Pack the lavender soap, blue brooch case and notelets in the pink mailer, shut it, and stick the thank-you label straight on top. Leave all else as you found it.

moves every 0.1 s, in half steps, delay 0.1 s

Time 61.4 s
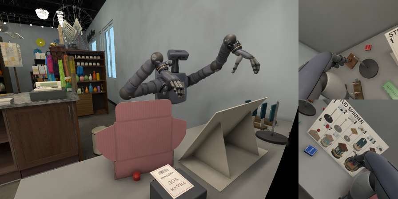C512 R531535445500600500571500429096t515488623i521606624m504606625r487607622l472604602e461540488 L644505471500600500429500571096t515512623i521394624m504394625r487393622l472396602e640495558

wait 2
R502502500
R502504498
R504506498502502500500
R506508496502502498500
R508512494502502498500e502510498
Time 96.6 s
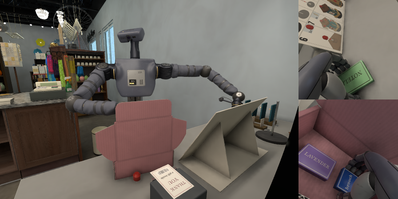C512 R480595389500600500530500405057t515509624i521580625m504581625r488581622l472578610e397547442 L632596467500600500558500582067t515495625i521414625m504413625r487414621l472416609e612506540

Lt500497500i500505500m500505500r500505500l500504500
Rl500504499 Lt500497500i500505500m500505500r500505500l500505500
Lt500497500i500505500m500505500r500505500l500505500
Lt500496500i500505500m500505500r500505500l500505500
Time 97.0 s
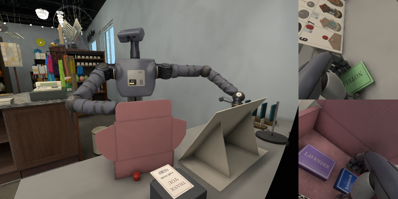C512 R480595389500600500530500405067t515505624i521587625m504588625r488588621l473589609e397547442 L632596467500600500558500582058t515492625i521420625m504419625r487420621l472423609e612506540

Lt500501500i500501500m500505500r500505500l500505500
Li500499500m500505500r500499500l500505500
Lt500496500i500502500m501500500r501500500l500499500
Lt500490499i500505499m500500499r500501500
Lt500485499i500507499m500501499
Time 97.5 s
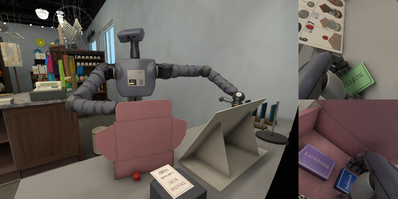C512 R480595389500600500530500405067t515505624i521587625m504588625r488588621l473590609e397547442 L632596467500600500558500582056t515493625i521422626m504423626r488423622l472427609e612506540

Lt500488499
Lt500487499i500508499m500505499l500501500
R498496500
R498490500e498490494 L500496500
R500474500e496482490 L500486500
R500458502 L498474500
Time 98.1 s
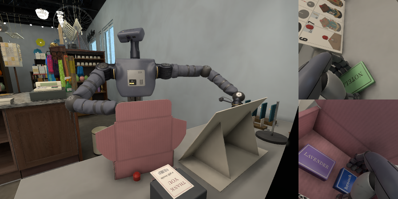C512 R480594389500600500530500405067t515505624i521587625m504588625r488588621l473590609e396546442 L632596467500600500558500582054t515491624i521423625m504423625r487423622l472427609e612506540

R496440502 L490460496
R488428502 L478450489500502500500
R470430501 L460450481500506500500
R450442503 L443456471500508500500
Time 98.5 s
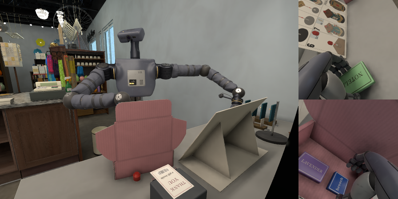C512 R479581389500600500530500405067t515505624i521587625m504588625r488588621l473590609e395541440 L629588466500600500558500581054t515491624i521423625m504423625r487423622l472427609e611504544

R428460502 L425468460500510500500
R410478504 L411478454500512502500
R400490506e415478538 L405484452500512502500
R396492506e413474546 L407486452500512500500
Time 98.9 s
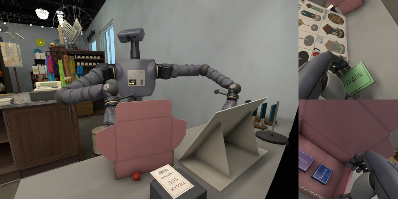C512 R464572390500600500530500405067t515505624i521587625m504588625r488588621l473590609e381536443 L614580457500600500564500576054t515491624i521423625m504423625r487423622l472427609e611504544

R396492506e417474552 L407484452500512500500
R400492506e425472554 L409484452500512500500
R412494506 L407484452498512500500
R428496504 L407486452498512502500t499487499r501503499
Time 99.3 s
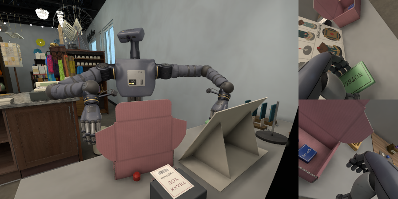C512 R441570391500600500530500405067t515505624i521587625m504588625r488588621l473590609e363530455 L593577447500600500571500570054t515491624i521423625m504423625r487423622l472427609e612506537

R450498503 L409484452500512502500
R470498501 L409484452500512500500
R486498500 L409486452500512500500e498508430
L407488454500512500500
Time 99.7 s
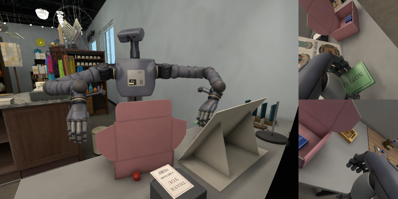C512 R429569392500600500531500405067t515505624i521587625m504588625r488588621l473590609e355527462 L572574436500600500577500563054t515491624i521423625m504423625r488423621l472427609e612510524

L407490452498512500500
L407496452500512500500
L407498452500512500500
L407498452498510500500
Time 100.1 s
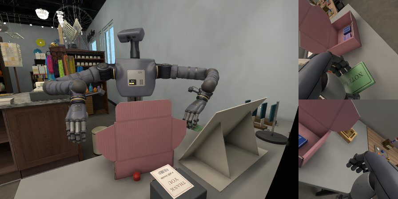C512 R428569392500600500530500405067t515505624i521587625m504588625r488588621l473590609e355527462 L551572426500600500583500556054t515491624i521423625m504423625r488423621l472427609e609512506

L407498452498510502500e464506415
L407498454500512502500e458502415
L407500454500512500500
L407500452498512500500
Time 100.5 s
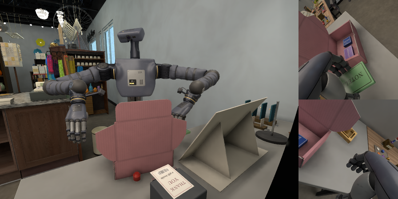C512 R428569392500600500530500405067t515505624i521587625m504588625r488588621l473590609e355527462 L530572415499600500588500548054t515491624i521423625m504423625r488423621l472427609e601514486

L407498452498512500500
L407500452500512500500e432502424
L407500452500512500500
L409498454498512500500
